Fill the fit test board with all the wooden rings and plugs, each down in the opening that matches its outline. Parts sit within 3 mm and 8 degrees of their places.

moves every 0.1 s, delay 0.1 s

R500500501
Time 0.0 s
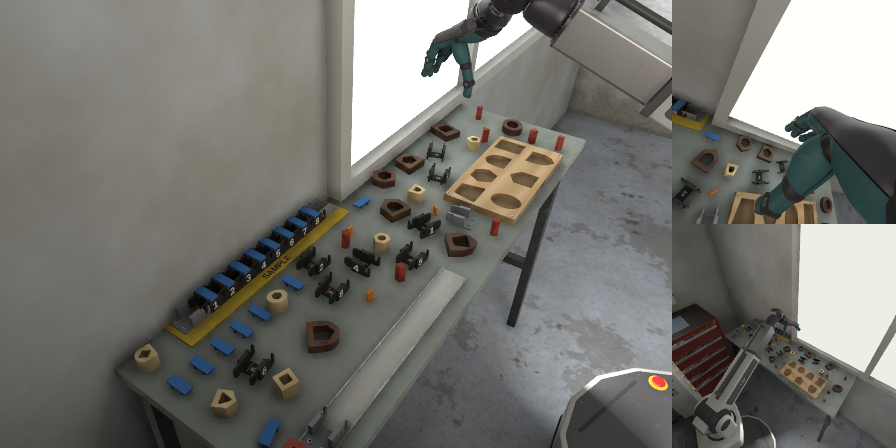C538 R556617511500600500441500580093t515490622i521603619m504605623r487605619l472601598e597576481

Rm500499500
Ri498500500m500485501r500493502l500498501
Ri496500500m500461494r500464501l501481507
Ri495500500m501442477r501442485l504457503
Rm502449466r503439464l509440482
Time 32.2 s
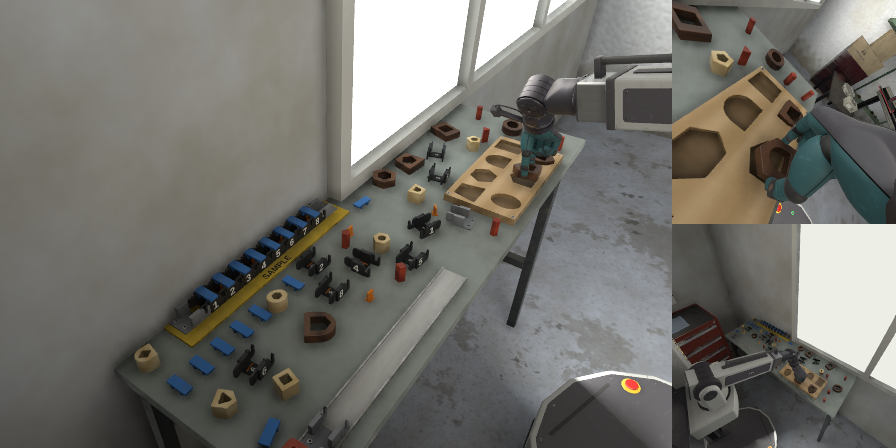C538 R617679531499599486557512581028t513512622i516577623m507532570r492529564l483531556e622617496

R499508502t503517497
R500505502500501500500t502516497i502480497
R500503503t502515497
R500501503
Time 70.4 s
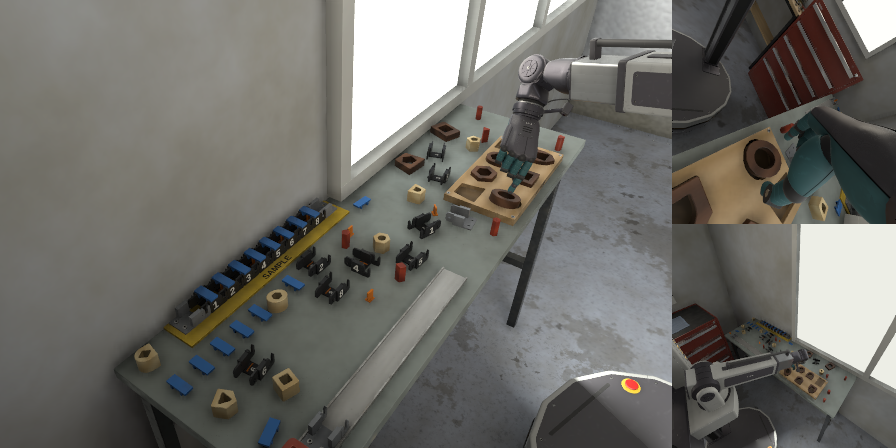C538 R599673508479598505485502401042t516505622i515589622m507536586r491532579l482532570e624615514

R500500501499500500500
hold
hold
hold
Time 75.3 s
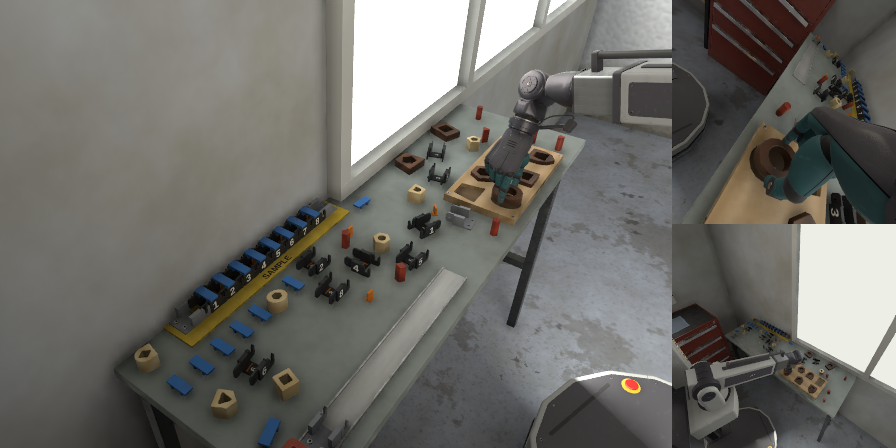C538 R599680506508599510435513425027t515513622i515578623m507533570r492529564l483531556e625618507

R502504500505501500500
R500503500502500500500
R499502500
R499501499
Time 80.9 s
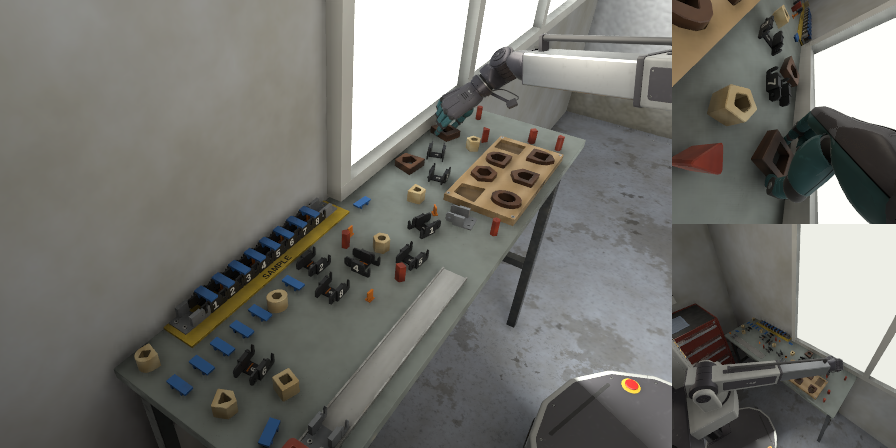C538 R578688592475590536417500444027t515514622i516577623m506536586r492531578l482532570e622633571

Rt502519496i502480497m500498496r500499496l502499496
Rt502523495i502478496m500498496r500499496l502500496
Rm500499496r500499496l501499496
Rt502522495m500499496r500499496l501499496
Rt501521496m501499496r500499496l501499496
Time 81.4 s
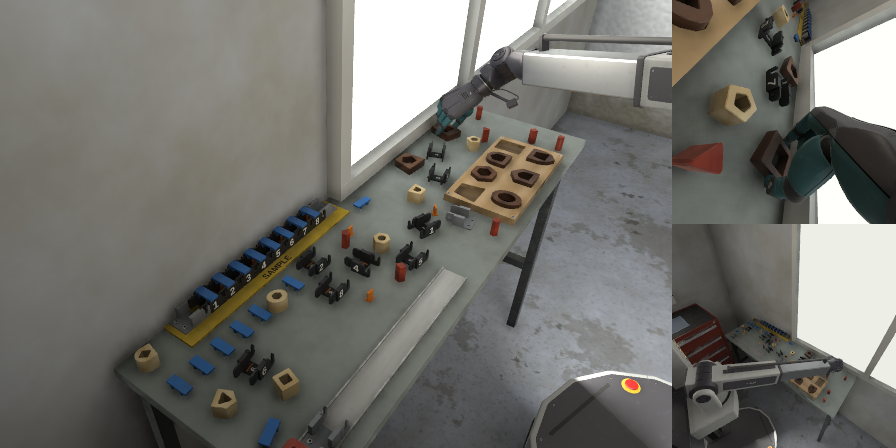C538 R578688592475590536417500444025t515514622i515575623m506533579r492529571l484530562e622633571

Rm501499496r500499496
R500495500m500499496r500499496
R501488500t502522495m500499496r500499496l500501499
R502480499
R505476498500499500500m500500497l500501499
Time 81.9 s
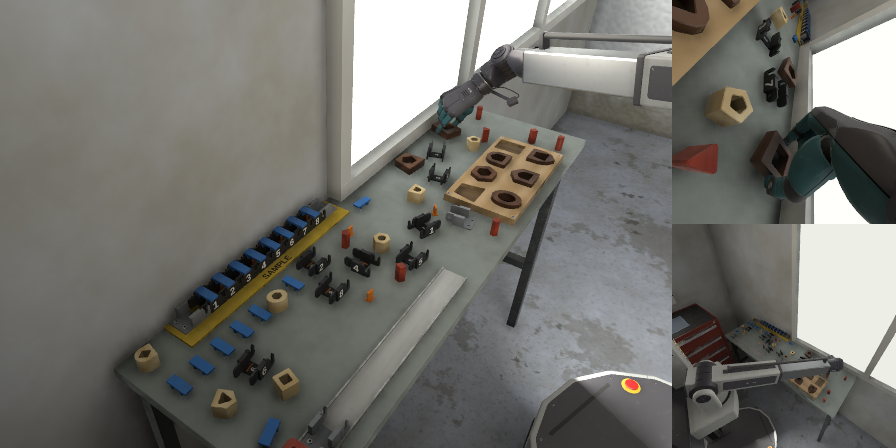C538 R578685592475590536417500444024t515514622i515574623m507532574r492528568l484530559e622631571

R513472492501497500500
R524470485503494500500
R535476477504490500500t501521495m500501498r499501498l500500499
R545485471504487500500
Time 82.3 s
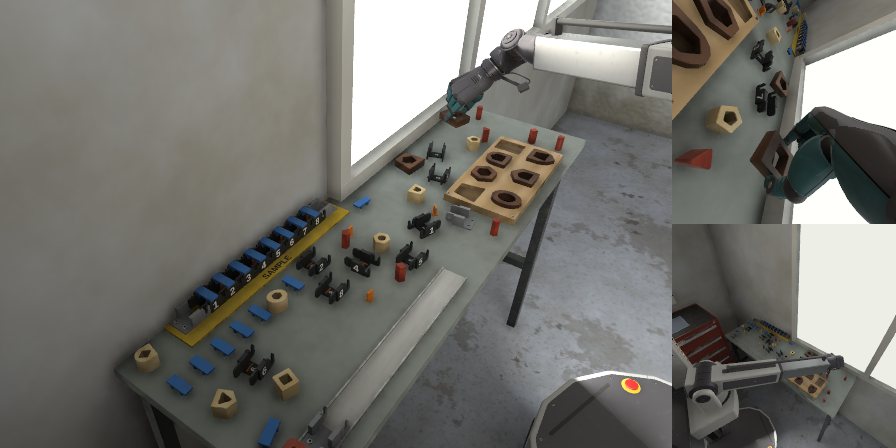C538 R584674589474589537420501440024t515514622i515575623m507532571r492528566l483531558e627620567

R550495469504486500500
R549501469504487500500r500501498
R543506473504488500500
R536511478503490500500
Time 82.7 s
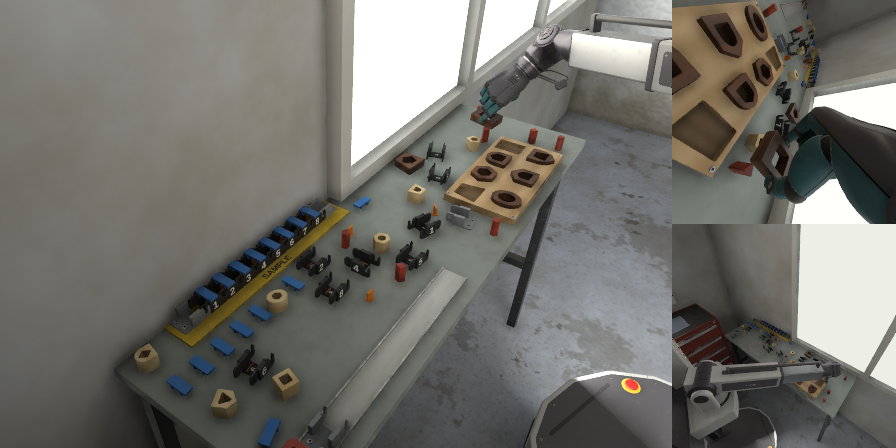C538 R603670576466586537432505427024t515514622i515575623m507533570r492528565l483531556e645617557

R526514484502492500500
R519516488502494500500
R511516493
R505516498500499499500
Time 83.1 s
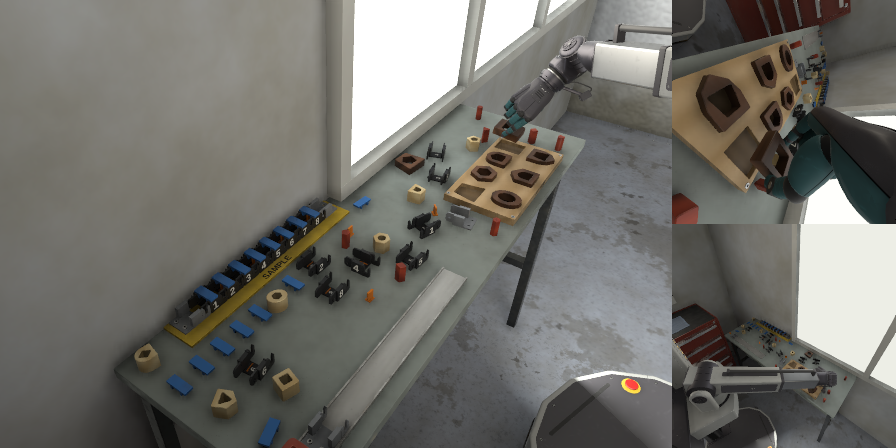C538 R615675568461584537442508419024t515514622i515575623m507533570r492529564l483531556e655621551

R501511500
R500505500
hold
hold
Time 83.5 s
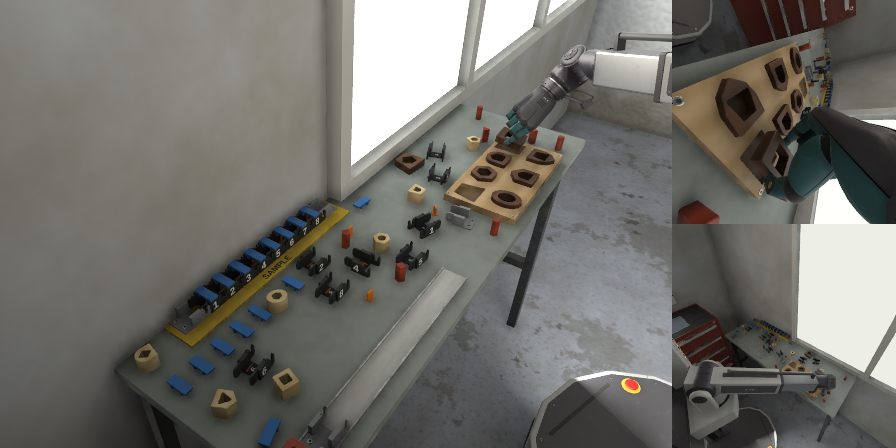C538 R617679568461584537442509419024t515514622i515575623m507533570r492529564l483531556e656624551

R500500501
R501504501499499500500
R501508502t501520496
R501507502499499501500
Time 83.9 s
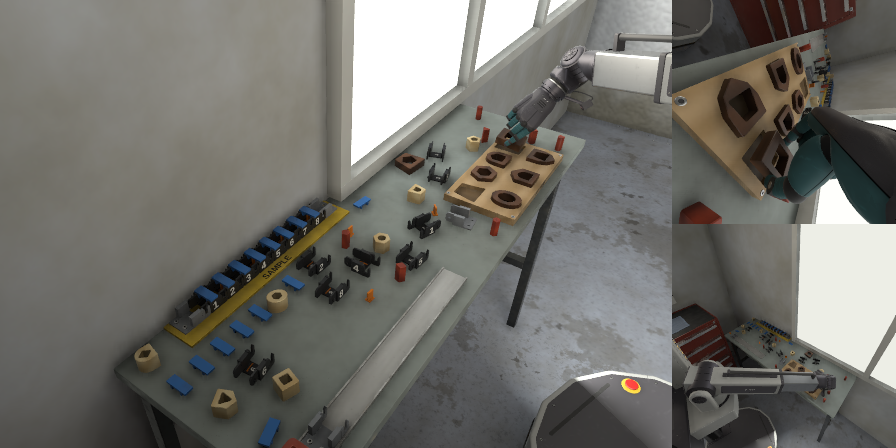C538 R617681568461585536443508418024t515514622i515575623m507533570r492529564l483531556e656625551

R500504500
R500502498
R501502498499500499500
R501502500496500499500
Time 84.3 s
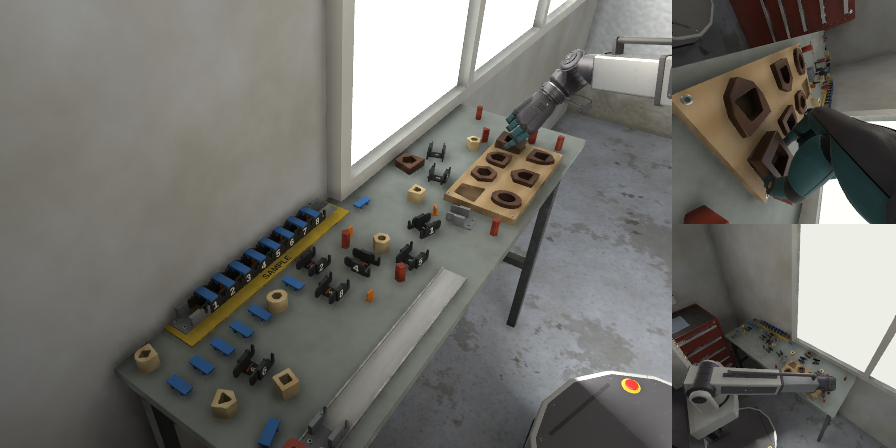C538 R617682567460585535443507418025t515514622i515574623m507533570r492529564l483531556e656627552

R500502502493500498500t501519496i502479497
R499502503491500498500
R499503503491500498500
R499503502t502515497i502484497
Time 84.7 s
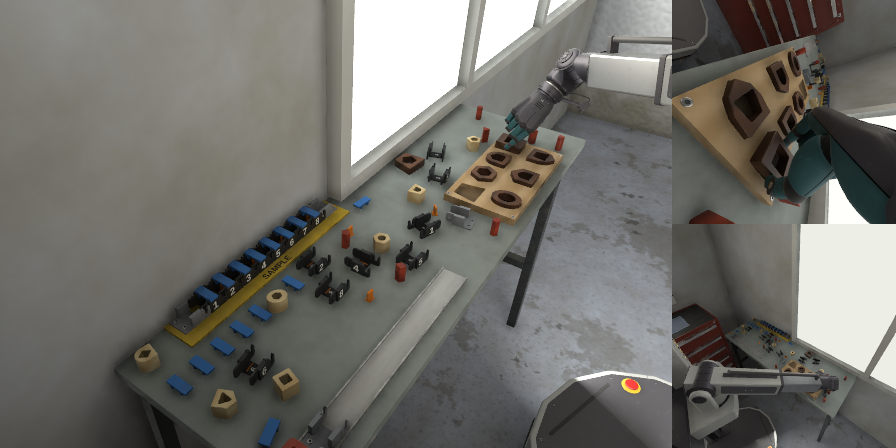C538 R617683568462589526443500418025t514514622i515574623m507533570r492529564l483531556e655628556

R499502501498500499500t501509499i501489499r500500498
R499501501t500505499i501493499
Rt500507499i501491500m500500502r500501499l501500502
Rt500509498i501490499m500500501
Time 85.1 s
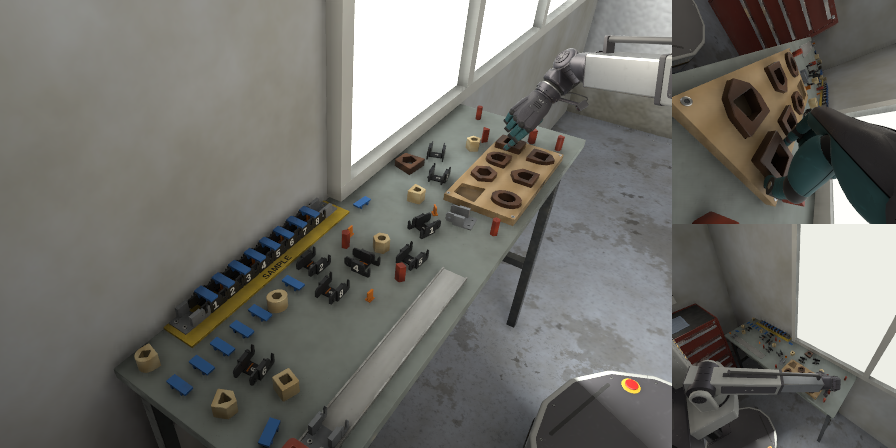C538 R617684568463590523443498418026t515513622i515575623m507533570r492529564l483531556e655629559

Rt500513498i501487499r499500499
Rt500507499i501492499l500500501
Rt500502500i500497500r500500499l500500499
Rt500499500i500501500
R500499500
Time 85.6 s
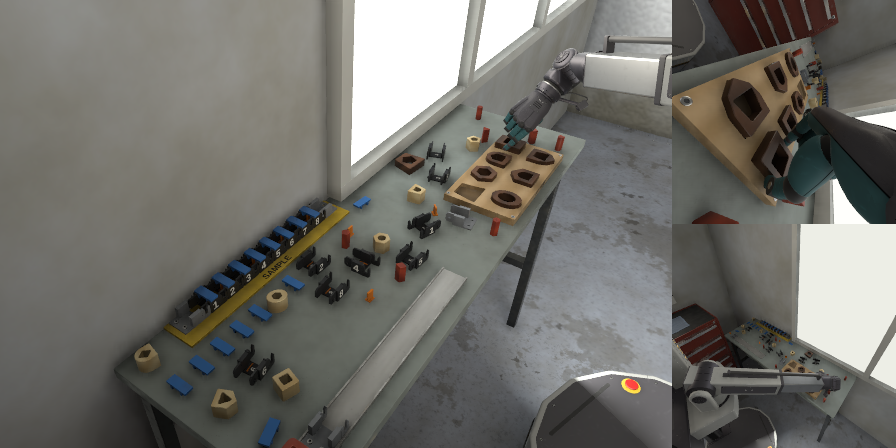C538 R617684568463590523444498418026t515513622i515575623m507533571r492529564l483531557e654629559

Rt500499500i500501500
Rt500499500i500501500l500500501
Rt500497500i500503500
Rt500495500i500506500m500500503r500500503l500500502
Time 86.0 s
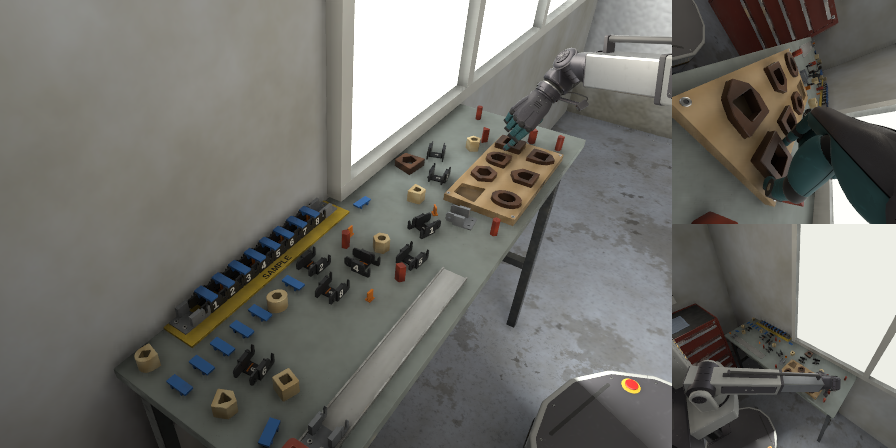C538 R617684568463590523444498417029t515511623i515577623m507533571r492529564l483531556e655629558

Rt500493499i500510499m500499507r499501506l500500508
R499499501t500496499i500507499m499502510l500500506
R498490500t500496499i501506499m499503509r499499506l500501509
R494480499t500499500m499503508r500500506l500501505
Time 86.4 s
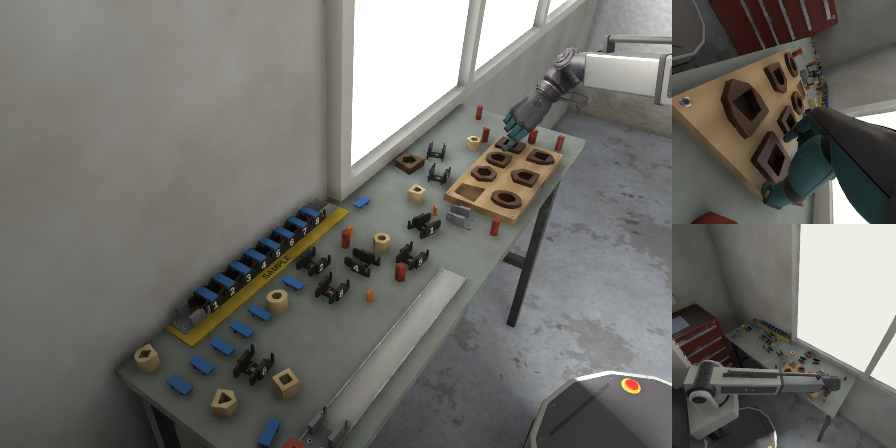C538 R617683568463590523444498417039t515505622i515586623m507532577r492530570l482530562e654629559

R481475496499501499500i500501500m500502506r500500505
R467476492498502498500t500502500r500501503l500501502
R452482488498503496500t500503500m500501502r500502503l500501504
R443489486497503496500l500501504
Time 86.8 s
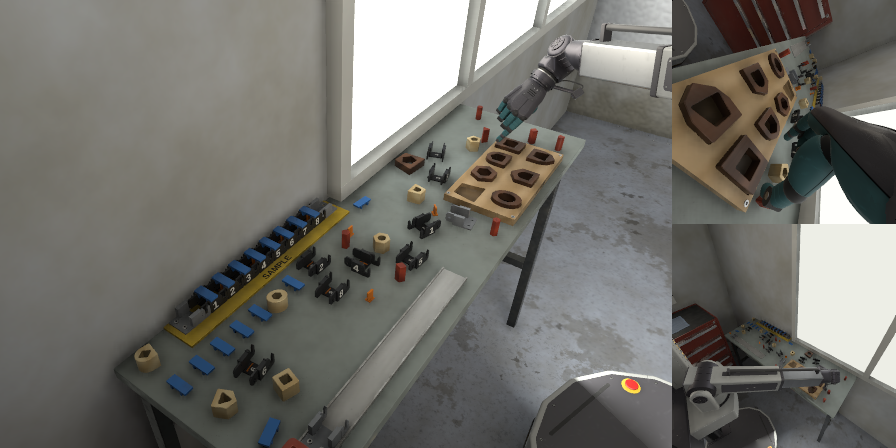C538 R609674566465591522442498418043t515504622i515588622m506536586r492530576l482531567e647620557

R438495486497503496500
R436498486497504496500
R437500485497504496500
R438501485497504497500
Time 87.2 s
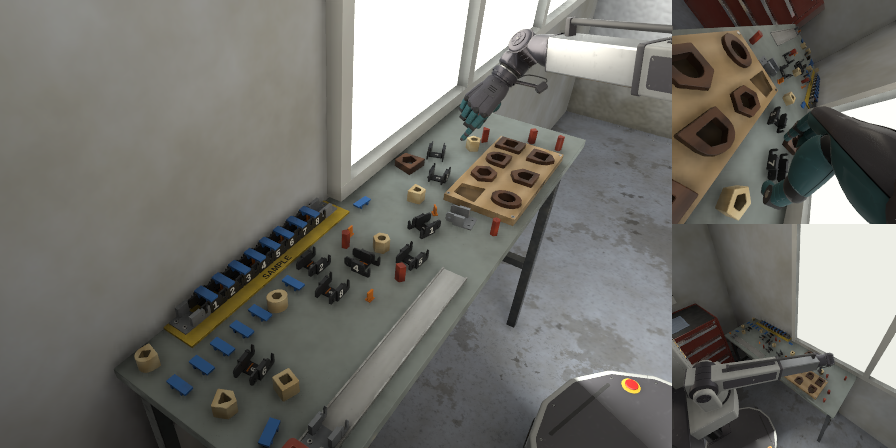C538 R584671560473594520438499421041t515506622i515588622m506536586r492532578l482532570e623617552

R443503486497503497500
R449504488497503498500
R458505491498503498500
R468506493498502498500
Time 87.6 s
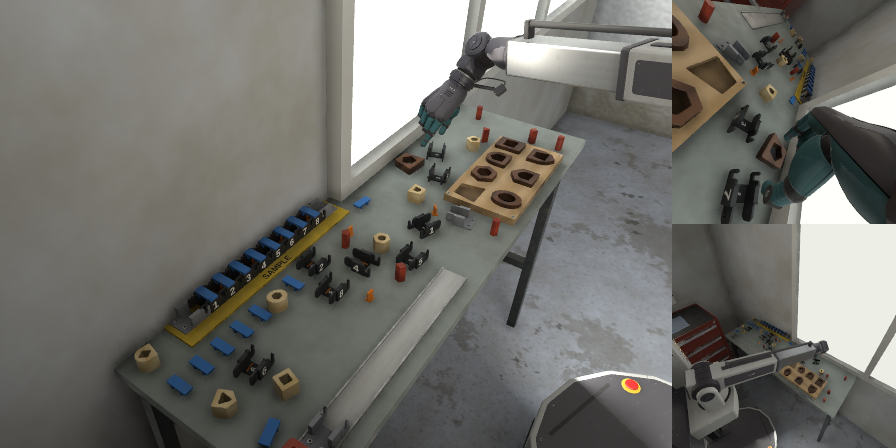C538 R560672553479596517434500424041t515506622i515588622m506536586r492532578l482532570e600617548

R477509495
R485510497
R493507499
R498502500
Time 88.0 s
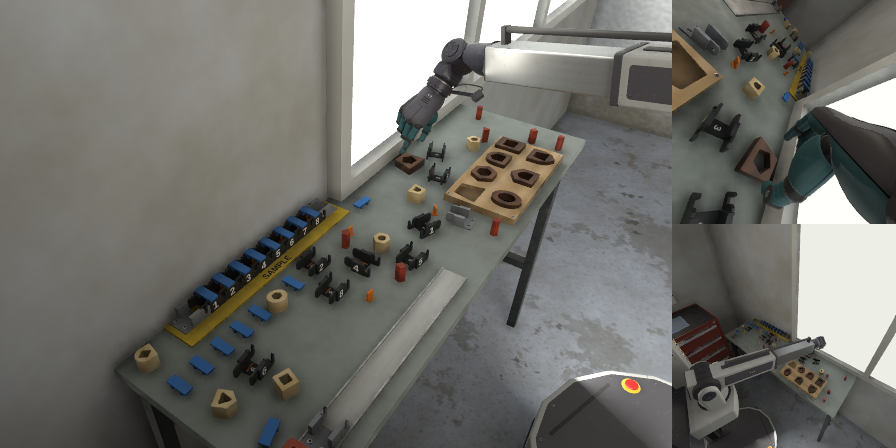C538 R549676550482597516433500426041t515506622i515588622m506536586r492532578l482532570e590620547

hold
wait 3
R501499501
R502499501
hold
